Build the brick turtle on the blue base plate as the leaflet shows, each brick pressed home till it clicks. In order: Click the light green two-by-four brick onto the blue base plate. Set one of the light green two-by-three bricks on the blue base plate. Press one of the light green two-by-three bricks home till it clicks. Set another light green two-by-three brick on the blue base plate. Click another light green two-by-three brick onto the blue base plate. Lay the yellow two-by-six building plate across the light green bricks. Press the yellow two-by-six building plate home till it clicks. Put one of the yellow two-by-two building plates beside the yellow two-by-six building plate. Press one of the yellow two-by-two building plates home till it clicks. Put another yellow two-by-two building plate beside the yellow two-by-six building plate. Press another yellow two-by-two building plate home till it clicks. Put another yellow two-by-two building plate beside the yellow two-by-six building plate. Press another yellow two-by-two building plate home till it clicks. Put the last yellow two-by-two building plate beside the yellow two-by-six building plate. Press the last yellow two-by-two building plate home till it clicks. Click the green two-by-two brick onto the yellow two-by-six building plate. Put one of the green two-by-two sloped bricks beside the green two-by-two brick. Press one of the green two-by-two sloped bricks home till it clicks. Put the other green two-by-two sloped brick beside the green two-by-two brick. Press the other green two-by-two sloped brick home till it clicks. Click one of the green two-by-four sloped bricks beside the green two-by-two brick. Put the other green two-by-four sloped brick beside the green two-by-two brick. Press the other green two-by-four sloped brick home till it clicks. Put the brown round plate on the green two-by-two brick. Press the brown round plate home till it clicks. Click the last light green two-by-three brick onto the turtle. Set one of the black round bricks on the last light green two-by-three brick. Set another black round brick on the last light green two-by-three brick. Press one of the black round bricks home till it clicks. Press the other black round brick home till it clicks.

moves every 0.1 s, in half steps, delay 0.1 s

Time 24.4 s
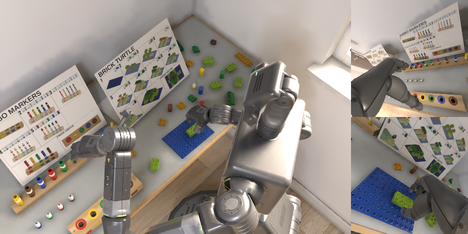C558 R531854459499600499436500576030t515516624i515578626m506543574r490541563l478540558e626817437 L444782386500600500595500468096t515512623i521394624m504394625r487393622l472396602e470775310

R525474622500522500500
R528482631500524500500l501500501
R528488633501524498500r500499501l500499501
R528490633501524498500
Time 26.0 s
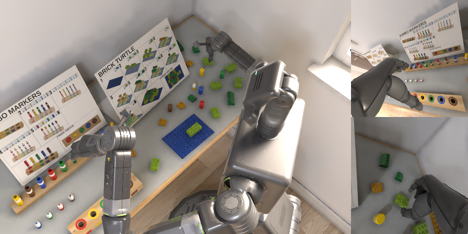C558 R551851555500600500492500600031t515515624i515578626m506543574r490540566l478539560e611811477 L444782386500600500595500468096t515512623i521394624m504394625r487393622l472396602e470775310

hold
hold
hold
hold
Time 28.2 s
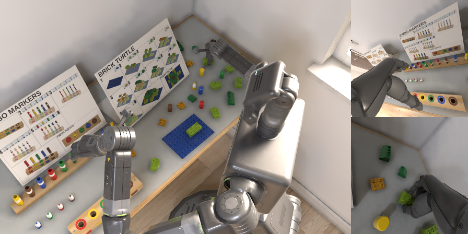C558 R551862554500600500492500600015t515524624i516565625m506544572r490540564l479539558e610814474 L444783386500600500595500468096t515512623i521394624m504394625r487393622l472396602e470775310

Ri505470488m500500497r500500497
Rt504531489i502470487m500500497r500500497l501500498
Rm500500497r500500497l500500498
R500496500t506531489m500500497r500500497l500500498
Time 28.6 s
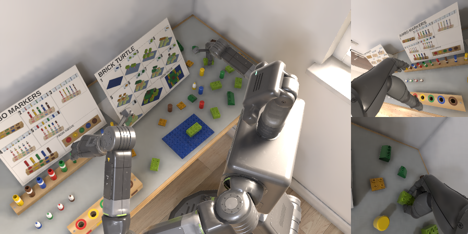C558 R551862554500600500492500600014t514525624i515565625m506544569r490540562l479540556e610814474 L444783386500600500595500468096t515512623i521394624m504394625r487393622l472396602e470775310

hold
Rm500500497r500501497l500501498
R499496497
Rt503531489m500500497r500501498l500501498
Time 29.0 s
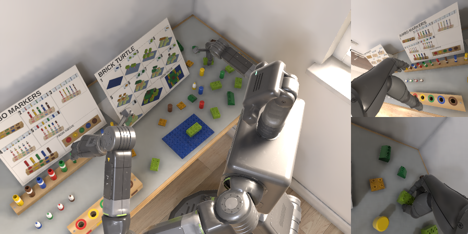C558 R551861554500600500492500600014t516525624i515565625m506544565r490541558l478541553e610814474 L444783386500600500595500468096t515512623i521394624m504394625r487393622l472396602e470775310

hold
R499486497
R499466497m500501499r500501499l500501499
R493448483500496500500
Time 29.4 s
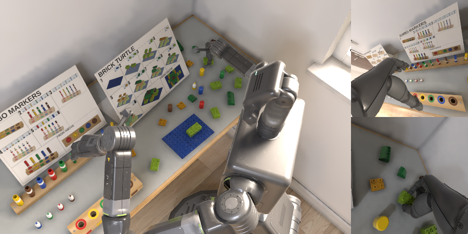C558 R551860554500600500492500600014t516525624i515565625m506544563r490541557l478541552e610814474 L444783386500600500595500468096t515512623i521394624m504394625r487393622l472396602e470775310

R486438454500490500500
R476438421500484500500t502531488r499501499
R467442396498482499500e527498478
R460454383498480499500e522502476
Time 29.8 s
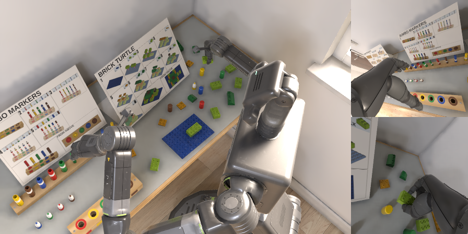C558 R547847541500600500483500599015t516525624i515565625m506545563r490542556l478542551e615813471 L444782386500600500595500468096t515512623i521394624m504394625r487393622l472396602e470775310

R458464375498478499500e517506473
R457476373498478499500e510512469
R457482373498480499500e504512471
R456488370498480499500e497514471
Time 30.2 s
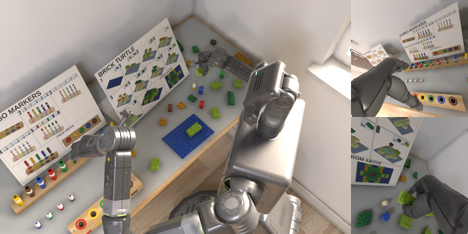C558 R539841516500600500469500595014t515525624i515565625m506545563r489542556l478542551e618815466 L444782386500600500595500468096t515512623i521394624m504394625r487393622l472396602e470775310

R457492373500478500500
R457498373500478500500
R457500373498478499500
R456504370498480499500e473524470
